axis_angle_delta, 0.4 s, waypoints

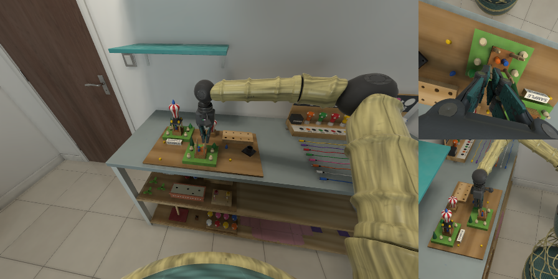R 698 25 122, 0 0 -100, 13 99 0, 7. Camera 136 1 555, 78 1 -62, 1 -100 0

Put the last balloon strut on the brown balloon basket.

position: 0.0 0.0 -1.0; rotation: -0.08 -0.91 -0.41 0.2; gripper: 0.0
